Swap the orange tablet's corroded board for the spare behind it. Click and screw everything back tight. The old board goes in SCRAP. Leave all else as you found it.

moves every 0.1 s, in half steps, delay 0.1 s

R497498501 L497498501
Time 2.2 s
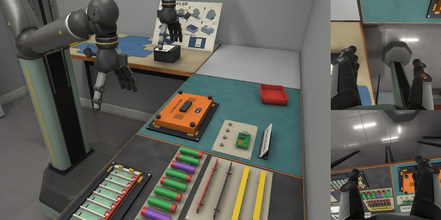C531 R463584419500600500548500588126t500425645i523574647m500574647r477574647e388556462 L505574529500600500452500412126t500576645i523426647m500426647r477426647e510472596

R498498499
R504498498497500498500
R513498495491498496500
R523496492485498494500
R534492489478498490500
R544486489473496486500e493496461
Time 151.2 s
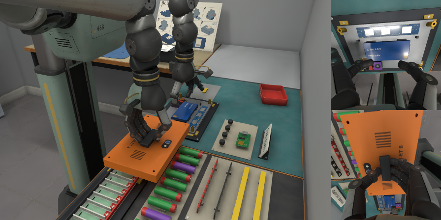C531 R490594382500600500409500542018t500481645i523517646m500518646r477518646e432499343 L516602444500600501446501416053t500536633i523398629m500466634r477399630e540492503

Lt500528513i500522514m500472512r500518512
Lt500530507i500523513m500469507r500521512
Lt500521502i500516508m500482502r500517508
Lt500514499m500489500
Lm500496500r500505502
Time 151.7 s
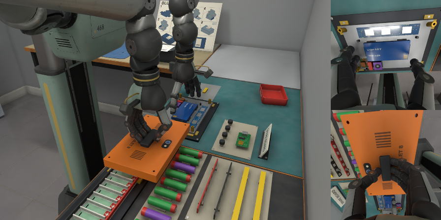C531 R490594382500600500409500542018t500481645i523517646m500518646r477518646e432499343 L516602444500600501446501416124t500571646i523424646m500429647r477423645e540492503

hold
L499500502
L498508503
L498514503499502502500
L498518503
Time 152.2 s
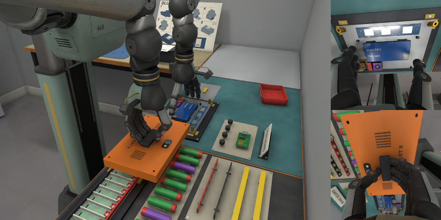C531 R490594382500600500409500542018t500481645i523517646m500518646r477518646e432499343 L515604444500600500446500416126t500576645i523426646m500426647r477426646e540493503

L498518503
L498518503
L498516503497500501500
L498512503
L498508503
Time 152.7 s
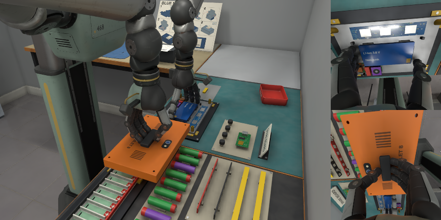C531 R490594382500600500409500542018t500481645i523517646m500518646r477518646e432499343 L515609444499600499445499416126t500576645i523426646m500426647r477426646e541496502

L499504502
hold
hold
Lt500498500i500503500m500502500r500503500
Lt500495500i500506500m500505500r500506500
Lt500495500i500506501
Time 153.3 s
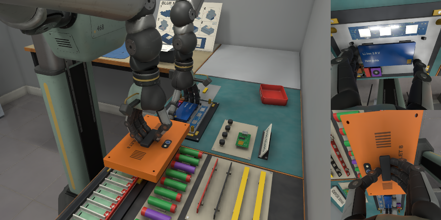C531 R490594382500600500409500542018t500481645i523517646m500518646r477518646e432499343 L515610444499600500445499416126t500575645i523426646m500426646r477427646e541497502

Lt500495500i500507501m500506501r500506501
Lt500501500i500507501m500506501r500506501
Lm500506500r500506500
Li500503500m500506500r500506500
Li500501500m500506500r500506500
Lm500507501r500507501
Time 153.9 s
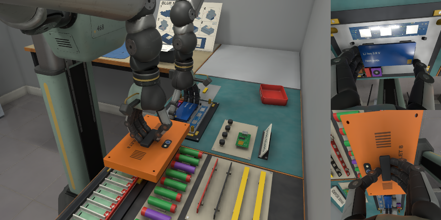C531 R490594382500600500409500542018t500481645i523517646m500518646r477518646e432499343 L515610444500600500445500416123t500574645i523433646m500434646r477435646e541497501

Lm500507501r500507501
Lm500502501r500507501
Li500500501r500507501
Lr500507501
Lt500499500r500507501
hold
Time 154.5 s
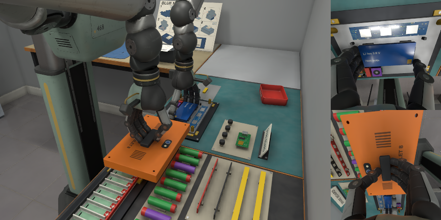C531 R490594382500600500409500542018t500481645i523517646m500518646r477518646e432499343 L515609444500600500445500416122t500574645i523432646m500435646r477439646e541497501

Lt500498501r500503501
Lt500492502i500504501m500505501r500506501
Lt500485504i500507502m500508502r500509502
Lt500482504i500510502m500511502r500512502
L499498502
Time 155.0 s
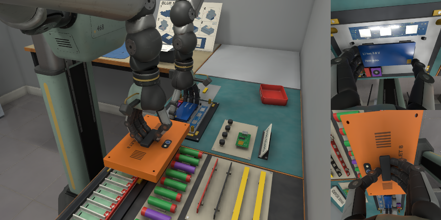C531 R490594382500600500409500542018t500481645i523517646m500518646r477518646e432499343 L515609444500600500445500416119t500571645i523432647m500435646r477440646e541497501

L498494503t500483503i500511502m500512502r500513501
L498490503i500510502
L501484503t500483504
L508472506
L522462510m500508501
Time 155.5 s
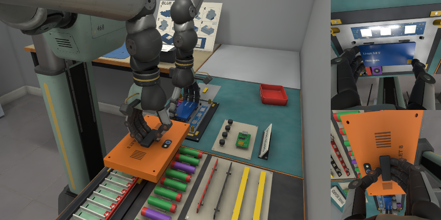C531 R490594382500600500409500542018t500481645i523517646m500518646r477518646e432499343 L516607444499600499445499416116t500572645i523434647m500438647r477441646e541496503

L553470525
L584484536
L600494542e509492550
L602498542501500498500e508494545
L601498541e509502540
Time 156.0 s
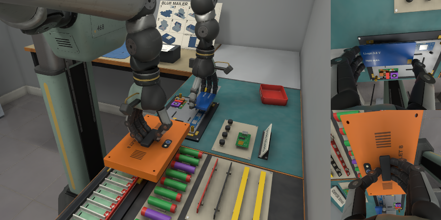C531 R490594382500600500409500542018t500481645i523517646m500518646r477518646e432499343 L535602452499600499445499416116t500572645i523435647m500438647r477442646e543492515

L598502541e508506537
L596512540e512524532
L586524538e516542526
L553536525
L520540509
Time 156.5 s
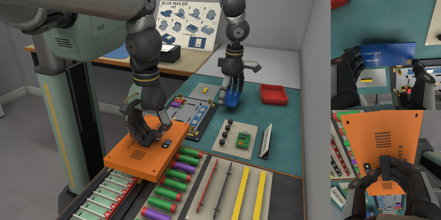C531 R490594382500600500409500542018t500481645i523517646m500518646r477518646e432499343 L561606462499600500445499416116t500572645i523435647m500438646r477442646e546496525

L501526503
hold
hold
L499498502
hold
L499500502
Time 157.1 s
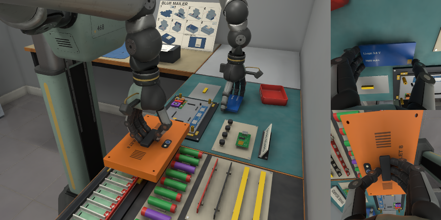C531 R490594382500600500409500542018t500481645i523517646m500518646r477518646e432499343 L562611462500600500445500416116t500572645i523435647m500438646r477442646e547500525

L499502504501500498500
L499504504
L498506503
L499508502
L499508502e506520499
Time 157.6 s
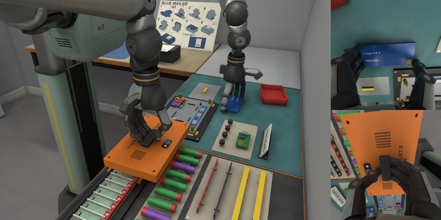C531 R490594382500600500409500542018t500481645i523517646m500518646r477518646e432499343 L562612463500600500445500416116t500572645i523435647m500438646r477442646e548501525

L499506502e507524505
L499498502e497494493
hold
L499498502
hold
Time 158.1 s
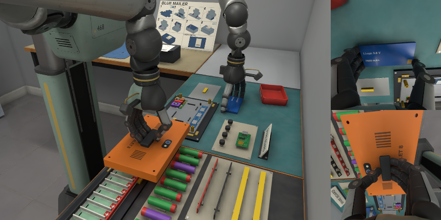C531 R490594382500600500409500542018t500481645i523517646m500518646r477518646e432499343 L562613462500600500445501416117t500572645i523435647m500438646r477441646e548501524

hold
Lt500481505i500507502
Lt500483504i500504501m500506502r500507502
Lt500488504i500494499m500502502r500498501
L499500502t500496502i500483495m500497501r500477496
Lt500503500i500468485m500496501r500465488
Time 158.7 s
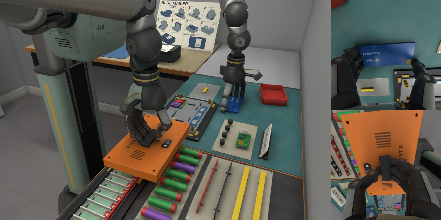C531 R490594382500600500409500542018t500481645i523517646m500518646r477518646e432499343 L562613462500600500445500416117t500571645i523432647m500436647r477439646e548501525

Lt500505499m500495500r500467485
Li500482488m500493499
Lt500503499i500492493m500495499r500491494
Lt500503500m500497500r500495496
Li500498498r500497497
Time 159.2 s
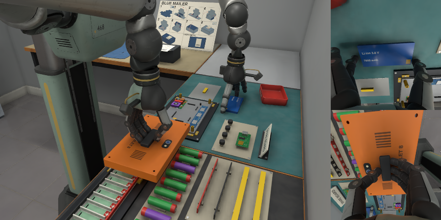C531 R490594382500600500409500542018t500481645i523517646m500518646r477518646e432499343 L562613463500600500445500416126t500574645i523399631m500427646r477401632e548501525

L499494502t500501500
L499486502r500496496
L499476502500498500500t500499500r500496496
L498468503500494500500
L489466502500484500500t500496500m500504500
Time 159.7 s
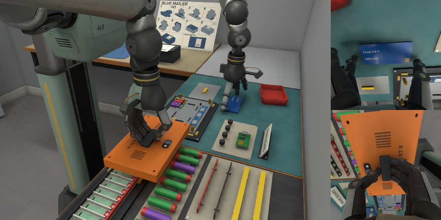C531 R490594382500600500409500542018t500481645i523517646m500518646r477518646e432499343 L562610462500600500446500416126t500576645i523397629m500426647r477401632e547500525

L477466498500470500500t500493500m500507500
L465472498500460500500t500490500m500510500
L455480498500456500500t500490499m500510499r500496496
L451488500500454500500t500491499m500510499
L450492499500454500500t500492500m500510500
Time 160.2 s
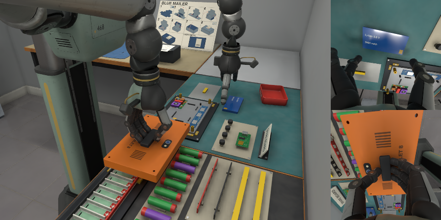C531 R490594382500600500409500542018t500481645i523517646m500518646r477518646e432499343 L555603462500600500472500404111t500566645i523397629m500437647r477402633e547497528

L448496498502454501500t500493500m500510500
L448498498502454501500t500494500m500511500
L448498498500456500500t500493500m500511498
L448498498500454500500t500493499m500511493e501504491
L448498498499454502500t500492499m500511489e499502487
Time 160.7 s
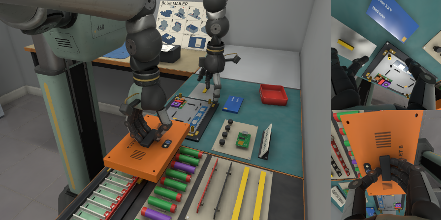C531 R490594382500600500409500542018t500481645i523517646m500518646r477518646e432499343 L541602461500600501516501401085t500556645i523397629m500453646r477402633e547499528

L448498498500454500500t500491499m500510487
L447500500500454500500t500491496m500510491
L448500498500454500500t500491492m500504495
L450500499500454500500t500491489m500504498
L450500499499454502500t500491487m500504499
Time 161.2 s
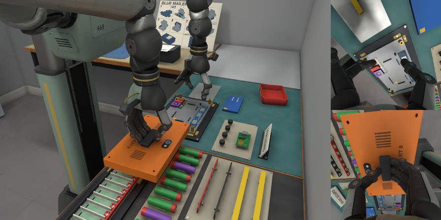C531 R490594382500600500409500542018t500481645i523517646m500518646r477518646e432499343 L527602460500600501556501417055t500543642i523397629m500470631r477402633e547500524

Rr500487495 L450500499499454502500t500491491
L452504499502456501500t500494498m500501500
L460510499502462501500t500500504i500502502m500506498r500497497
L468514500500468500500t500503501i500500501m500501500r500496496
L479518502500476500500t500500498r500495496
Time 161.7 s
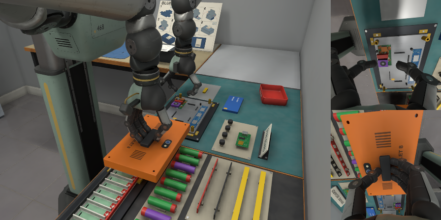C531 R490594382500600500409500542018t500481645i523517646m500517646r477517646e432499343 L515603460499600501585501447040t500531631i523398629m500474630r477402633e548504519

L491518503500486500500t500497497m500498501
L496512502
L499504502t500497499
Lt500497500i500498498
Lt500498500
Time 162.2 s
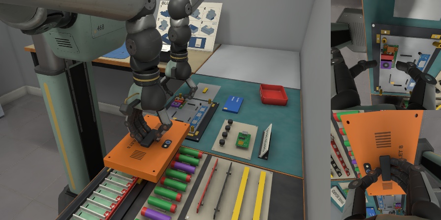C531 R490594382500600500409500542018t500481645i523517646m500517646r477517646e432499343 L512607459499600501591501458038t500530629i523399631m500474630r477399630e548507516

hold
L499502502i500497497
L501510503e499500497
L499516504500498500500
L498516503
L499516502
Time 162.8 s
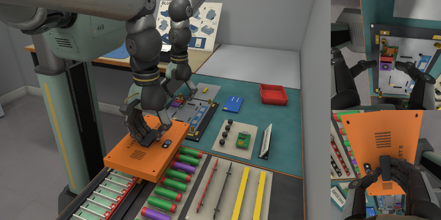C531 R490594382500600500409500542018t500481645i523517646m500517646r477517646e432499343 L512609460499600501591501459037t500528629i523399631m500474630r477398630e548508516

L501514503498500499500
L499512502
L498510503
L499506502
L501502503
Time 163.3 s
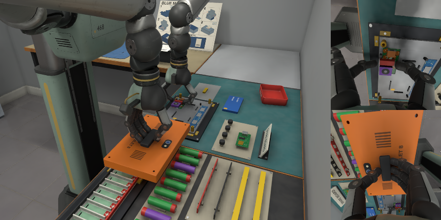C531 R490594382500600500409500542018t500481645i523517646m500517646r477517646e432499343 L512613460499600500591501459037t500528629i523399631m500474630r477398630e548511515

hold
hold
Lt500497500i500498498m500503500
Lt500495500m500505500
hold
Lt500501500m500505500
